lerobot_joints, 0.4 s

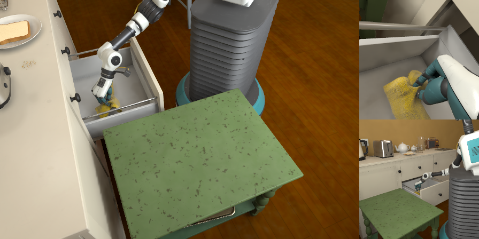R joints 25 32 62 -136 38 163, 561 -380 450, 3 1 -100, 100 -7 3, 0, tips 5 36 124, 18 47 124, 6 45 63, -10 43 56, -22 42 51. Torso joints 135. Camera 1096 311 1383, -53 -29 -80, -48 88 0
{"j1.pos": 25.1, "j2.pos": 31.8, "j3.pos": 62.1, "j4.pos": -135.7, "j5.pos": 37.5, "j6.pos": 162.7, "grip.pos": 0, "thumb_x.pos": 4.5, "thumb_y.pos": 36.3, "thumb_z.pos": 123.6, "index_x.pos": 17.6, "index_y.pos": 46.9, "index_z.pos": 124.2, "middle_x.pos": 6.3, "middle_y.pos": 45.0, "middle_z.pos": 62.9, "ring_x.pos": -9.7, "ring_y.pos": 42.9, "ring_z.pos": 55.7, "little_x.pos": -22.0, "little_y.pos": 41.7, "little_z.pos": 50.8, "t1.pos": 134.6}

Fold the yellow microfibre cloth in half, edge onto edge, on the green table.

{"j1.pos": 25.2, "j2.pos": 31.5, "j3.pos": 60.9, "j4.pos": -135.9, "j5.pos": 37.7, "j6.pos": 162.1, "grip.pos": 0, "thumb_x.pos": 15.6, "thumb_y.pos": 49.2, "thumb_z.pos": 120.5, "index_x.pos": 19.7, "index_y.pos": 35.4, "index_z.pos": 119.1, "middle_x.pos": 6.3, "middle_y.pos": 44.5, "middle_z.pos": 63.3, "ring_x.pos": -9.8, "ring_y.pos": 42.5, "ring_z.pos": 55.9, "little_x.pos": -21.7, "little_y.pos": 41.7, "little_z.pos": 50.8, "t1.pos": 146.9}
